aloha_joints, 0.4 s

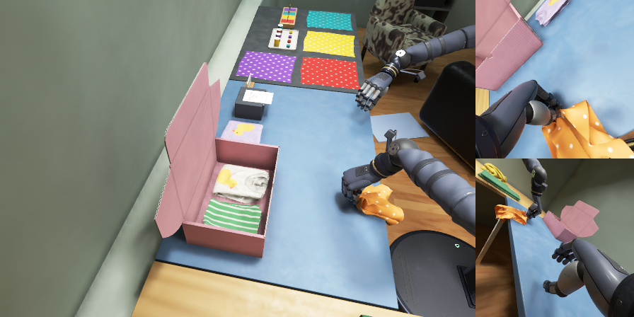R joints 51 83 -74 94 160 -40 -95, 499 -355 878, 27 38 -88, 51 73 47, 50, tips 15 14 124, 21 79 125, 4 79 125, -12 80 122, -27 82 109. L joints 86 22 -103 91 61 -67 75, 562 37 830, -22 2 -98, -97 6 22, 0, tips 13 -41 125, 23 -52 126, 2 -48 125, -13 -47 122, -28 -49 109. Torso joints 652. Base. Camera 812 648 1588, 14 -66 -73, -98 -19 -1
[1.494, 0.379, -1.803, 1.585, 1.065, -1.171, 1.303, 0.00, 0.013, -0.041, 0.125, 0.023, -0.052, 0.126, 0.002, -0.048, 0.125, -0.013, -0.047, 0.122, -0.028, -0.049, 0.109, 0.893, 1.448, -1.289, 1.637, 2.799, -0.693, -1.660, 0.52, 0.015, 0.014, 0.124, 0.021, 0.079, 0.125, 0.004, 0.079, 0.125, -0.012, 0.080, 0.122, -0.027, 0.082, 0.109, 0.652, 0.000, 0.000, 0.000]

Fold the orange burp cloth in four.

[1.489, 0.312, -1.809, 1.377, 1.130, -1.100, 1.171, 0.00, 0.021, -0.082, 0.102, 0.018, -0.027, 0.114, 0.005, -0.039, 0.120, -0.013, -0.047, 0.122, -0.028, -0.050, 0.109, 0.897, 1.449, -1.288, 1.638, 2.795, -0.694, -1.654, 0.52, 0.015, 0.015, 0.124, 0.021, 0.079, 0.125, 0.004, 0.079, 0.125, -0.012, 0.080, 0.122, -0.027, 0.083, 0.109, 0.650, 0.000, 0.000, 0.000]
